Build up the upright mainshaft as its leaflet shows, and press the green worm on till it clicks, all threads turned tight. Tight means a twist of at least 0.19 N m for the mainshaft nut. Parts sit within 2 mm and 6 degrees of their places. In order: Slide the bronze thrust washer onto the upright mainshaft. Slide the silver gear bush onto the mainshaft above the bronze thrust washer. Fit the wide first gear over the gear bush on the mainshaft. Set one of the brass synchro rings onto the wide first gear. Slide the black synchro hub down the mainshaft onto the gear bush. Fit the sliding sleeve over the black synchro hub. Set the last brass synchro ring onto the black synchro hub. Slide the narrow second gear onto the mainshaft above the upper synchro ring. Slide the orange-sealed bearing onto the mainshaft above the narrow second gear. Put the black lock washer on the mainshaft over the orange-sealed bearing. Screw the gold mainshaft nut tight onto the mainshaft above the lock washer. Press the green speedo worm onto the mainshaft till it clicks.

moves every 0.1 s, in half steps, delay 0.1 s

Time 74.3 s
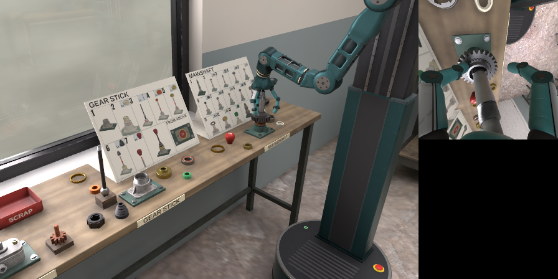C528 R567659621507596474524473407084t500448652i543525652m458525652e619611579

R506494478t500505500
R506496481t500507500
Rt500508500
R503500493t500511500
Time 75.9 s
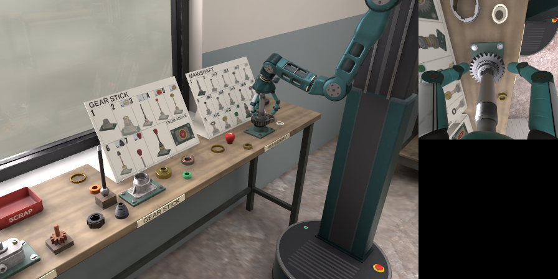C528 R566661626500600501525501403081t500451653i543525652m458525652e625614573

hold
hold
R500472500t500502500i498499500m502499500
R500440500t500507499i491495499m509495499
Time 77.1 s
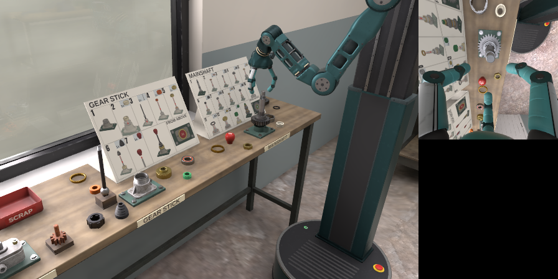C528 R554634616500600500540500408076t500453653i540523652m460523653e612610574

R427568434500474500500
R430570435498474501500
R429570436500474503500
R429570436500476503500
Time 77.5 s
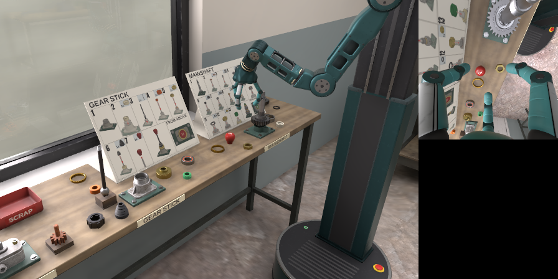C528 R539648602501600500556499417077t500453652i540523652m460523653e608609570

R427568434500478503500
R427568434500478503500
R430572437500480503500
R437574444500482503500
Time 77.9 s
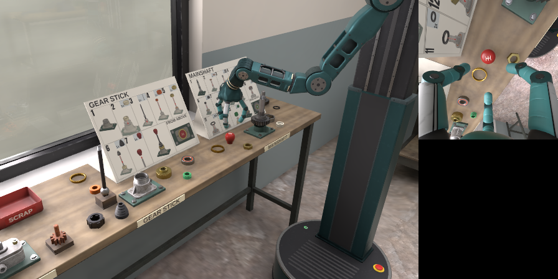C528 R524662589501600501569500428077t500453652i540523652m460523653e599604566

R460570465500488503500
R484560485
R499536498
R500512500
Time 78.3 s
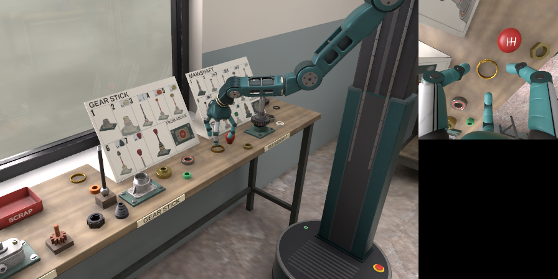C528 R517676582501600501574500433077t500453652i540523652m460523653e593600565

R501502502
hold
hold
hold
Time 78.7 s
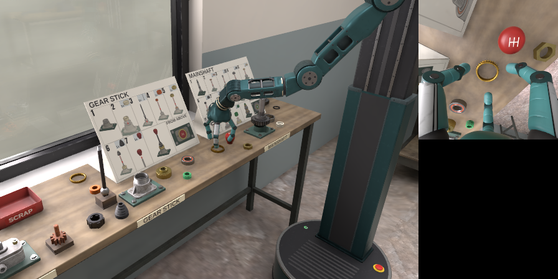C528 R517676583500600500574500433077t500453652i540523652m460523653e593600565

R499516498500498500500t500505500i496498500m505497500
R498530497
R498532497t500505500i496498500
R496524498t500505500i496498500m505497500
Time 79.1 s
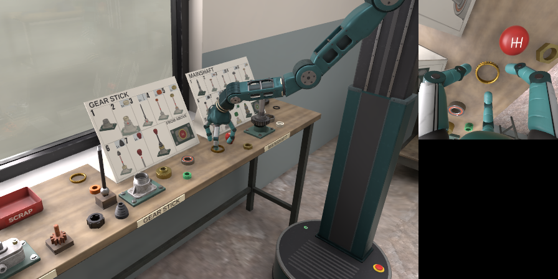C528 R517680582500600500575500433069t500457653i537522652m464521653e591598565

R499514498t500505500i496498500m505497500
Rt500505500i496498500m505497500
Rt500505500i496498500m505497500
Rt500505500i496498500m505497500
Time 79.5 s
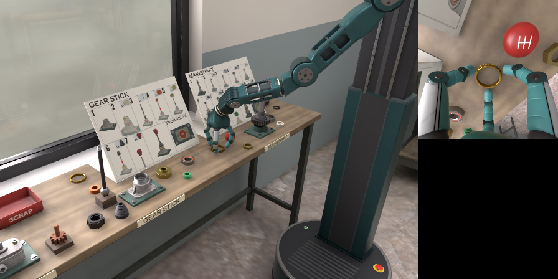C528 R516683582500600500575500434058t500463653i533519652m469518653e589597565

R500500500t500505500i496498500m505497500
Rt500505500i496498500m505497500
Rt500501500i496498500m501500500
Ri496498500
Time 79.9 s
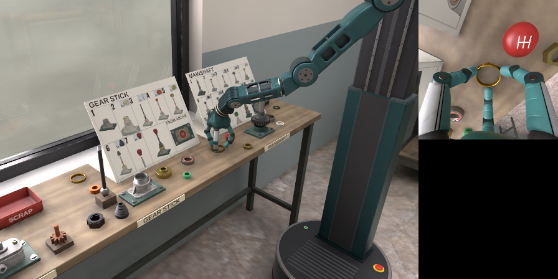C528 R516683582500600500575500433048t500468653i529517652m473516653e589597565

Ri499499500m500500499
Rt500505499i497498499m507496498
Rt500508498i494497498m510494497
hold
R501502502499500498500i494497498
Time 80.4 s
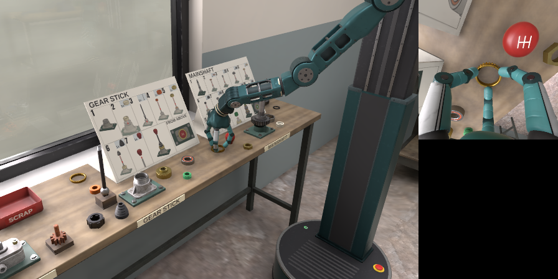C528 R516682582500600500575501433039t500473651i526515652m477514652e589597565

Rt500504499i494496498m507496498
Ri492496498m508495497
Rt500504498i491495497m510494496
Rt500505498i490494497
R503502500
R503498500
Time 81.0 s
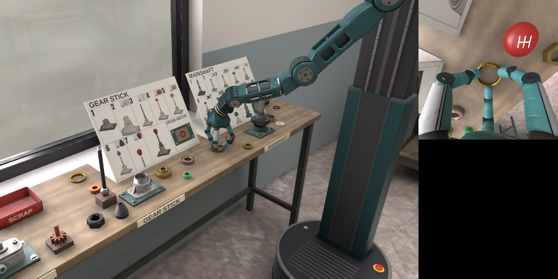C528 R516682582500600500575500433038t500475651i525515652m477513652e589597565

R501494502
R500484500
R497464500
R500446503
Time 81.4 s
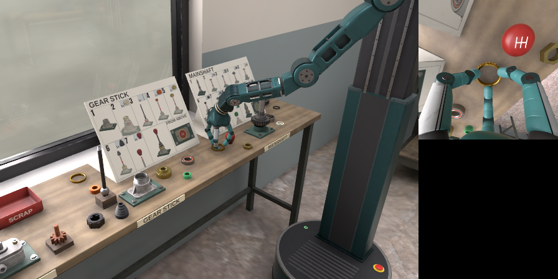C528 R516679582500600500575500433038t500475651i525515652m477513652e591599565

R515428517500504500500
R534418533500510500500
R550420545500514500500
R559428554500514500500
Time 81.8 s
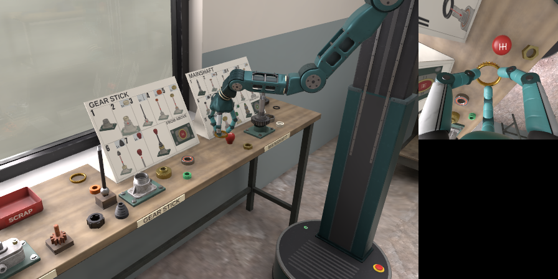C528 R522663588499600500571500429038t500475651i525515652m477513652e600605566

R564432557499516498500
R564432557499518498500
R562432559500520497500
R562432559500520497500
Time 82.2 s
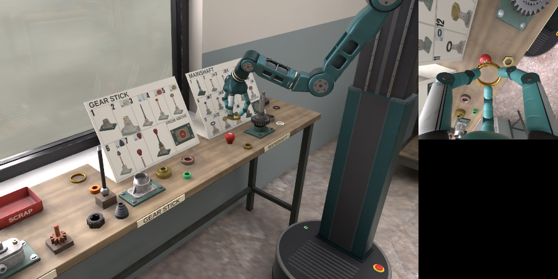C528 R535648599499600500561500421038t500475651i525515652m477513652e608609569

R563432560500520497500
R563432560500520500500
R563432560500522500500
R563436560500522497500
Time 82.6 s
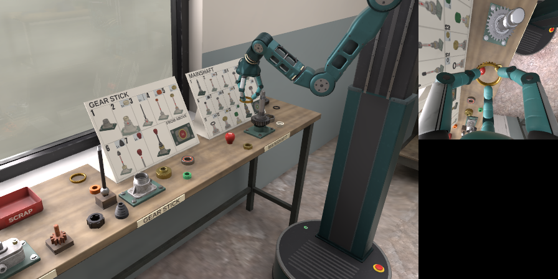C528 R549634611499600500549500413038t500475651i525515652m477513652e611609574

R566452563500524497500
R566472563500524497500
R556496553500522497500
R541512539500516500500
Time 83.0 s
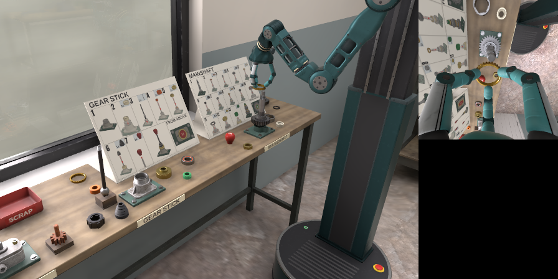C528 R562628623500600500534500406038t500475651i525515652m477513652e613609579

R522512521500508500500
R507506507
hold
hold
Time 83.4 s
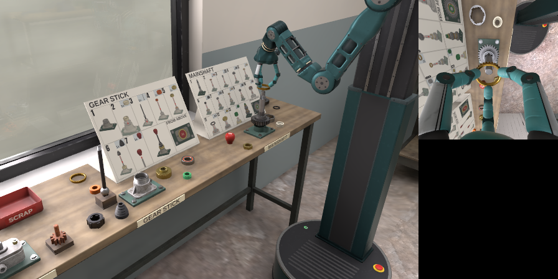C528 R565630626500600500531500405038t500475651i525515652m477513652e615610579

hold
hold
hold
R500518497
R501538494502500499500
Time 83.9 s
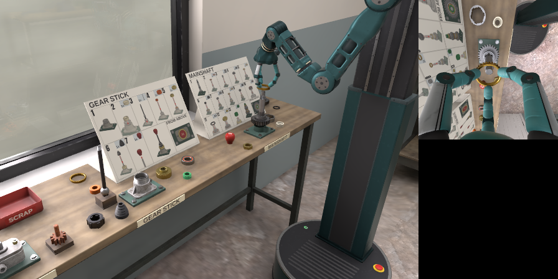C528 R565631626500600500531500405038t500475651i525515652m477513652e616610579

R501558494
R500566497
R502572499
R502574499
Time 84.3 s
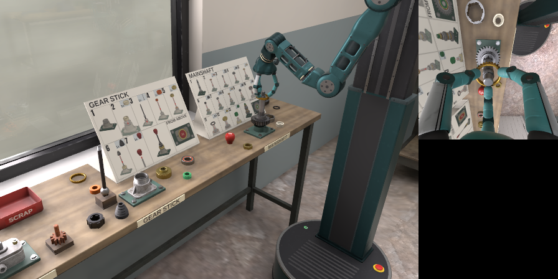C528 R565644625501600500531500405038t500475651i525515652m477513652e621612575

R500572500
R500568500
R500556500
R500540500
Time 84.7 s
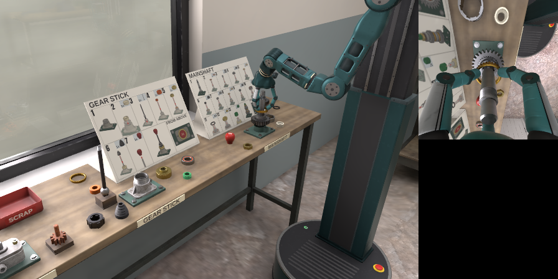C528 R565658625501600500531500405038t500475651i525515652m477513652e624614573

R500520500
hold
hold
hold
R500498500t500503499i493496497m508495497
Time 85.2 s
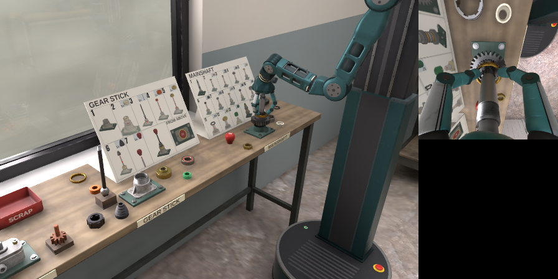C528 R565661625500600500531500405038t500475651i525515652m477513652e625614573

R500496500498500501500t500494501i501500499m499501499
Rt500484501i510506500m488507500
R501496502t500482502i514508501m484509501
R500492500t500487501
R500486500
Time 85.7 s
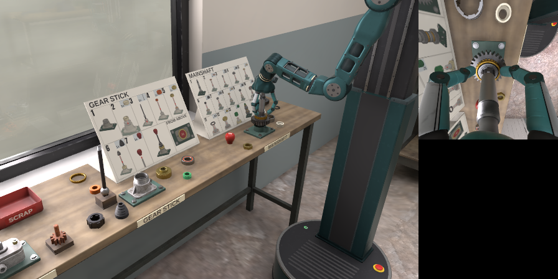C528 R565660625500600500531500405064t500459653i535520653m466520652e625614573

R500468500
R500448500
R500422500
R499406498
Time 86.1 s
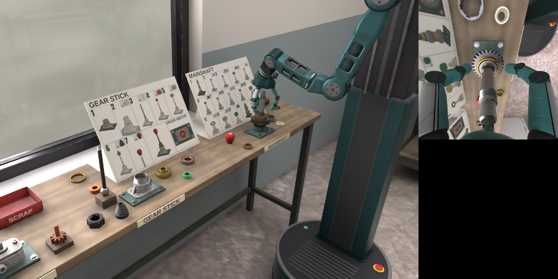C528 R565652625500600500531500405073t500456653i539522653m461522653e623613574

R499398496500502500500
R498404484500504500500
R495430452499510498500
R490466418499516498500
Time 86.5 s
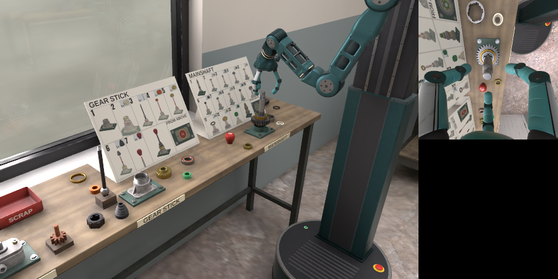C528 R565632623499600500529501404073t500455653i539522653m461522653e616611576

R487508408499518498500
R489544414499516498500
R492572427499512498500
R492586441500510500500
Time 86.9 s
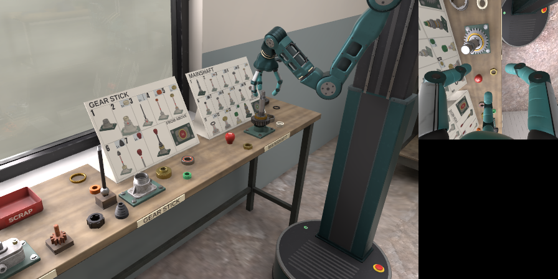C528 R562635605500600500517500402073t500455653i539522653m461522653e619613568

R494590448500508500500
R495588449500508500500
R495572456498506501500
R496552468498506501500
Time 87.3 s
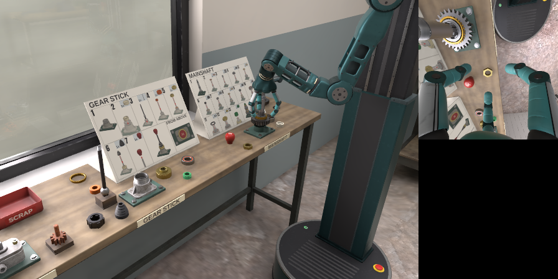C528 R561654594500600500511500401073t500455653i539522653m461522653e625615564

R497526482
hold
hold
hold
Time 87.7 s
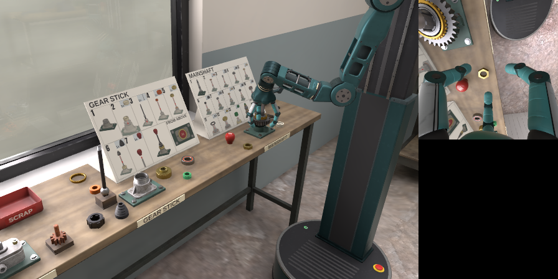C528 R560659591500600500509500400073t500455653i539522653m461522653e626615563

R500500500
hold
B503500500
B509500500
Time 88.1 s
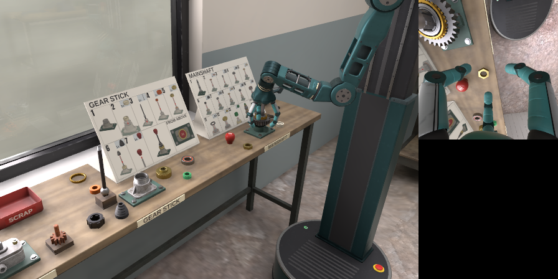C528 R560659591500600500509500400073t500455653i539522653m461522653e626615563

B516500501
B522500501
B528500502
B534500502
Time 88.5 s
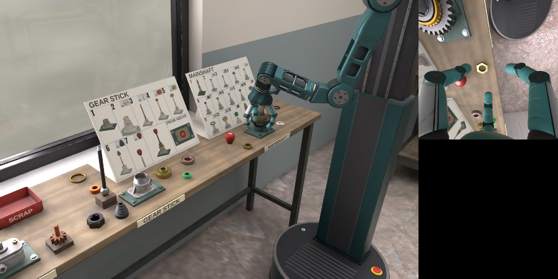C528 R554659584500600500510500400073t500455653i539522653m461522653e620615557

B540500502
B546500502
B551500503
B556500503
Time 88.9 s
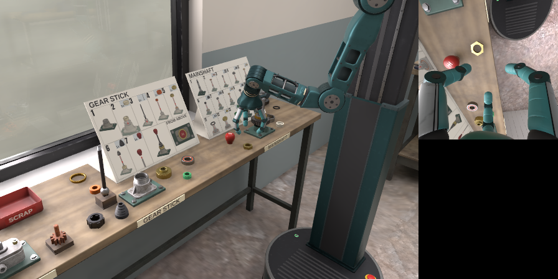C528 R541659571499600500510500401073t500455653i539522653m461522653e606615543

B560500503
B564500503
B567500504
B570500504
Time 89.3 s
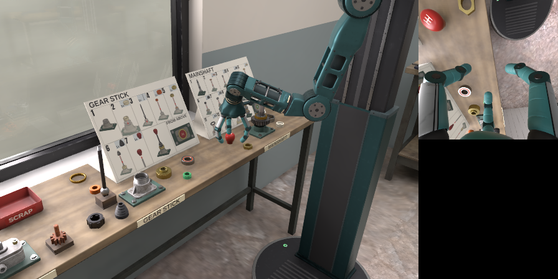C528 R522659551500600500511500401073t500455653i539522653m461522653e588615524

B572500504
B574500504
B575500504
R500500500 B576501504
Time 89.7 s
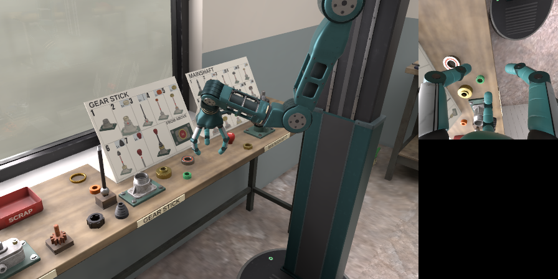C528 R501659528500600500512500401073t500455653i539522653m461522653e567615502

B576501504
B577500503
B575500502
B574500503
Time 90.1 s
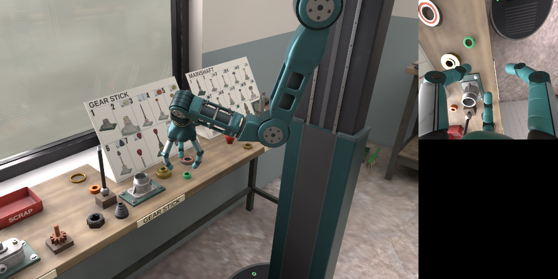C528 R479659503500600500513500401073t500455653i539522653m461522653e545615478

B571500504
B568500503
B566500504
B562500504
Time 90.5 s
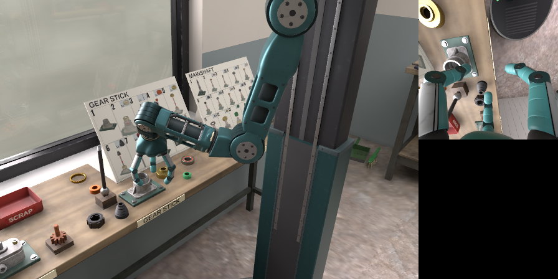C528 R459659481500600500514500401073t500455653i539522653m461522653e526615457

B558500504
B553500503
B548500502
B543500502
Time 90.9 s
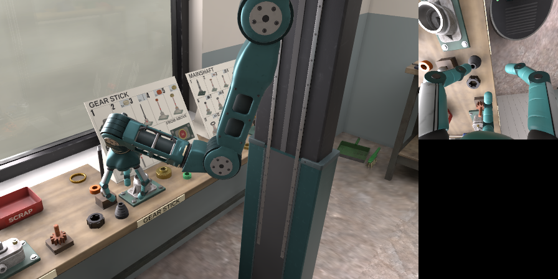C528 R443659463500600500515500401073t500455653i539522653m461522653e511615439

B537500502
B531500502
B525500501
B519500501
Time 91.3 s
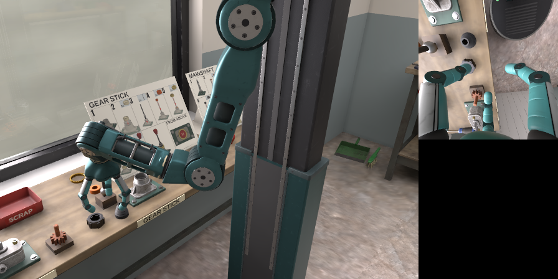C528 R434659453500600500515500401073t500455653i539522653m461522653e502615429

B512500500
B506500500
hold
hold
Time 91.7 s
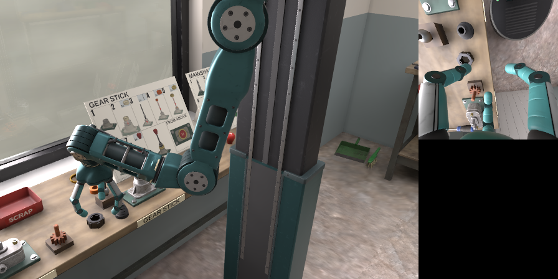C528 R432659450500600500516500401073t500455653i539522653m461522653e499615426

hold
hold
hold
R489516515500502500500
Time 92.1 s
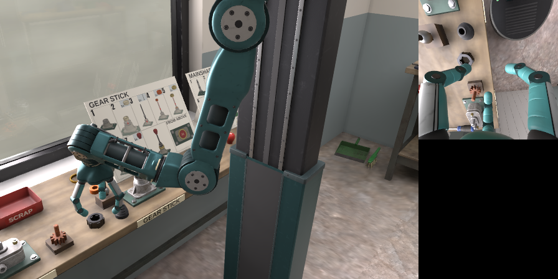C528 R432659450500600500516500401073t500455653i539522653m461522653e499615427

R476532535500504500500
R463548551500506500500
R459554559500506500500
R463550554500506500500
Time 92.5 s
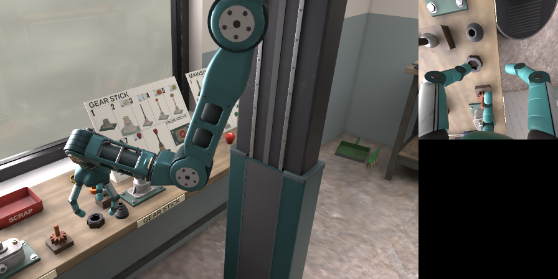C528 R426668460500600499512499401073t500455653i539522653m461522653e492613430

R472536540
R487518519503502500500
hold
R500500500501502502500
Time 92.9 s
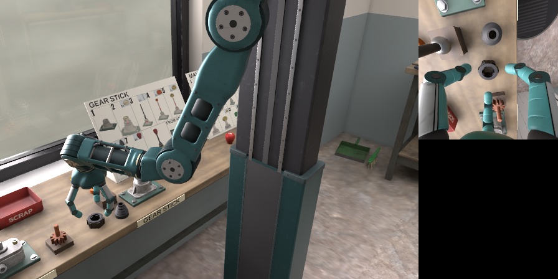C528 R422673465501600500510500400073t500455653i539522653m461522653e488611432

hold
hold
hold
R499522498t500506500i495497500m504497500
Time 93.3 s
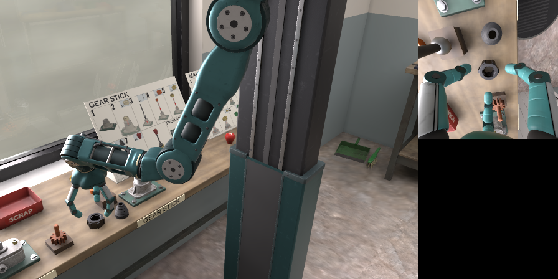C528 R422673465500600500509500400073t500455653i539522653m461522653e488611432

R498542497500502500500
R499546496t500506500m505497500
R499534498t500506500i495497500m505497500
R500520500t500506500i495497500m505497500
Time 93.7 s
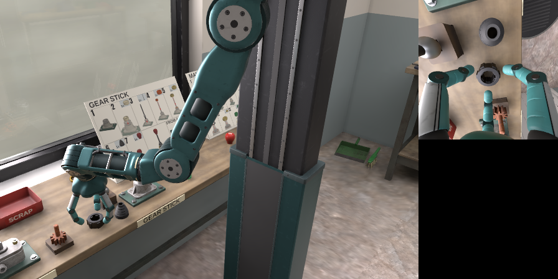C528 R422681465500600500508500400060t500463653i534519653m466519653e486611432

R500508500t500506500i495497500m505497500
Rt500506500i495497500m505497500
Rt500506500i495497500m505497500
Rt500506500i495497500m505497500
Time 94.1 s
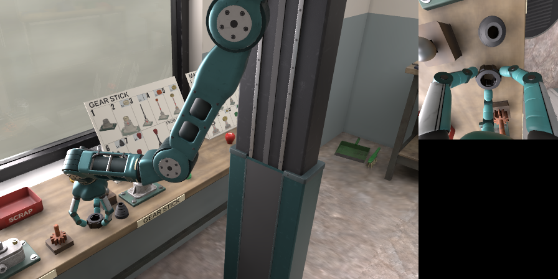C528 R422682465500600500508500400046t500470653i528516653m472516653e486611432

Rt500501500i495497500m505497500
Ri499499499m502499499
Rt500508497i491495496m508496497
Rt500515494i484490492m515491493
Rt500520492i478487489m521488490
Rt500518493
